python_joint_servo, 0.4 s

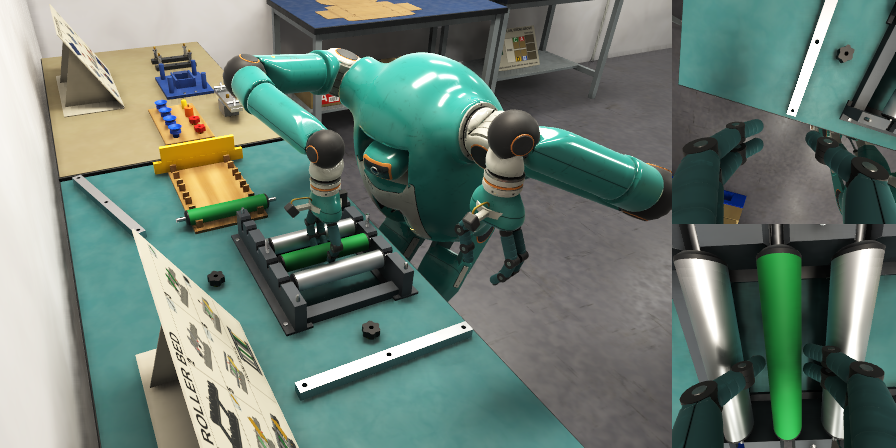R joints 129 25 -87 92 -76 79 17, 414 107 62, -1 0 -100, -25 -97 0, 41, tips 0 -29 145, 12 29 146, -12 29 146. L joints 3 96 52 115 -72 113 -57, 344 437 191, 1 0 -100, 0 -100 0, 46, tips 0 33 146, 12 -30 147, -12 -30 147. Torso joints 389. Base. Camera 1018 825 765, -55 -62 -56, -76 65 2
right.servo_j([2.244, 0.439, -1.513, 1.601, -1.331, 1.381, 0.289])
right.gripper.move(0.041)
right.move_thumb(0.000, -0.029, 0.145)
right.move_index(0.012, 0.029, 0.146)
right.move_middle(-0.012, 0.029, 0.146)
left.servo_j([0.044, 1.678, 0.915, 2.006, -1.259, 1.973, -0.993])
left.gripper.move(0.046)
left.move_thumb(0.000, 0.033, 0.146)
left.move_index(0.012, -0.030, 0.147)
left.move_middle(-0.012, -0.030, 0.147)
torso.move(0.389)
base.move(0.000, 0.000, 0.000)

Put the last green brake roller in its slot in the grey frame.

right.servo_j([2.286, 0.540, -1.463, 1.655, -1.275, 1.443, 0.262])
right.gripper.move(0.045)
right.move_thumb(0.000, -0.031, 0.145)
right.move_index(0.012, 0.031, 0.146)
right.move_middle(-0.012, 0.032, 0.146)
left.servo_j([0.044, 1.679, 0.915, 2.007, -1.258, 1.972, -0.992])
left.move_thumb(0.000, 0.032, 0.146)
left.move_index(0.012, -0.031, 0.147)
left.move_middle(-0.012, -0.031, 0.147)
